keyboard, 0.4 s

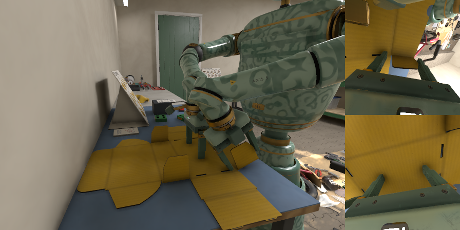R 74 263 532, 0 100 0, -24 0 97, 103. L 190 236 422, 52 84 14, 82 -54 20, 79. Base. Camera 278, 0 27 96, 100 1 0

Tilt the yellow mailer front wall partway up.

R> a1 r9 s2 k1 L> a1 r3 j1 x2 B 0 0 -0.1
